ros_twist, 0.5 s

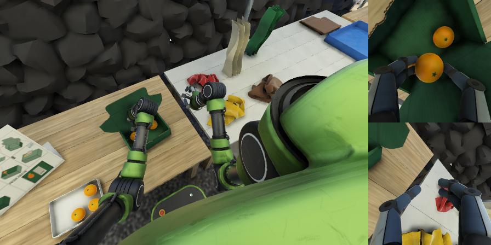R 556 -306 1020, 83 -3 -55, 43 -60 68, 34, tips 0 -26 146, 12 25 146, -12 25 147. L 578 -16 908, 12 2 -99, 62 78 9, 48, tips 0 34 145, 12 -31 146, -12 -32 146. Base. Head -29 60. Camera 92 -34 1669, 43 -24 -87, -48 -88 0

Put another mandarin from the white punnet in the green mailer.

right_twist: {linear: {x: 0.000, y: 0.001, z: 0.000}, angular: {x: 0.00, y: 0.00, z: 0.00}}
right_gripper: {position: 0.035}
right_thumb: {thumb_x: 0.000, thumb_y: 0.000, thumb_z: 0.000}
right_index: {index_x: 0.000, index_y: 0.000, index_z: 0.000}
right_middle: {middle_x: 0.000, middle_y: 0.000, middle_z: 0.000}
left_twist: {linear: {x: 0.004, y: -0.001, z: -0.103}, angular: {x: 0.00, y: 0.00, z: -0.01}}
left_gripper: {position: 0.034}
left_thumb: {thumb_x: 0.000, thumb_y: 0.000, thumb_z: 0.000}
left_index: {index_x: 0.000, index_y: 0.000, index_z: 0.000}
left_middle: {middle_x: 0.000, middle_y: 0.000, middle_z: 0.000}
cmd_vel: {linear: {x: 0.000, y: 0.000}, angular: {z: 0.000}}
head: {pan: 0.00, tilt: 0.00}
